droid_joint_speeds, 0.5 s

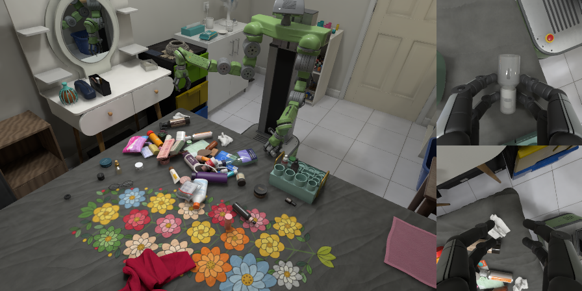R joints 50 5 84 23 122 146 -89, 390 -564 195, 0 0 -100, -94 33 0, 47, tips 19 -32 146, 18 31 146, -18 32 147, -18 -32 146. L joints 13 -32 82 45 59 -130 12, 416 222 24, -11 -23 -97, -92 40 0, 36, tips 18 25 147, 18 -28 147, -18 -22 147, -18 19 147. Torso joints 416. Base. Camera 1760 779 1163, -64 -46 -62, -61 79 3

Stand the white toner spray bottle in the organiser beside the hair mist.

[0.00, 0.00, 0.00, 0.00, 0.00, 0.00, 0.00, 0.63, 0.000, 0.000, 0.000, 0.000, 0.000, 0.000, 0.000, 0.000, 0.000, 0.000, 0.000, 0.000, 0.02, -0.05, 0.13, 0.00, 0.10, -0.13, 0.07, 0.86, 0.000, -0.031, -0.010, 0.000, 0.042, -0.016, 0.000, 0.042, -0.017, 0.000, -0.033, -0.016, 0.000, 0.000, 0.000, 0.000]
